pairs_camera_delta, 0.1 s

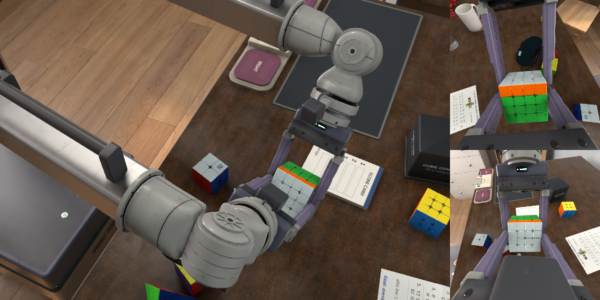R 90 67 709, 41 -14 90, 78 56 -27, 62. L 97 76 739, -36 88 30, -84 -45 31, 61. Camera 1573, 0 -59 -80

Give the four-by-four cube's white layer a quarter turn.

R: position x=+0 y=+0 z=-1 rotation rx=+3.4 ry=-1.1 rz=+7.4 grip=-11 | L: position x=+1 y=+0 z=-1 rotation rx=-0.7 ry=+0.1 rz=-1.7 grip=-10
